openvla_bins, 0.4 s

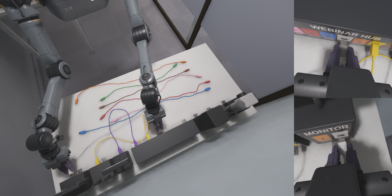R -379 346 655, 27 82 51, -91 39 -15, 18. L 64 158 726, 26 80 54, -91 39 -16, 18. Base. Camera 794, 2 -34 -94

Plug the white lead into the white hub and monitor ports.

129 131 126 127 127 128 0 130 131 128 125 129 132 0 128 128 128
